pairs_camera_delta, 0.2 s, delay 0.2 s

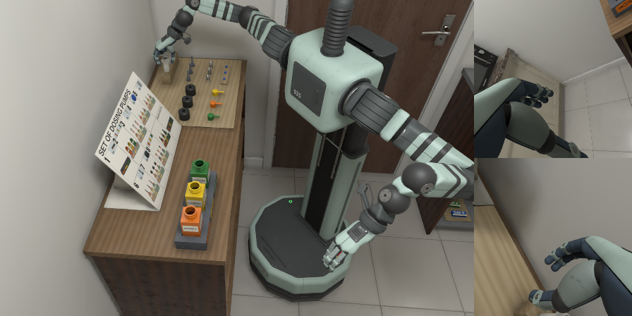R -297 -403 1607, 0 69 73, -98 15 -15, 38, tips 13 14 105, 20 64 105, 5 65 105, -8 34 55. L 264 241 974, -1 69 72, 87 -35 35, 81, tips 13 10 103, 18 -89 104, 3 -89 105, -11 -90 102. Base. Camera 1067, 0 -69 -73

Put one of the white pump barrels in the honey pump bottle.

R: position x=-19 y=-60 z=+63 rotation rx=+0.2 ry=+9.6 rz=+9.5 grip=-1 thumb thumb_x=+0 thumb_y=+0 thumb_z=+0 index index_x=+0 index_y=+0 index_z=+0 middle middle_x=+0 middle_y=+0 middle_z=+0 ring ring_x=+0 ring_y=+0 ring_z=+0 | L: position x=+0 y=+0 z=+0 | base forward=+0 left=+0 turn_left=+0.0
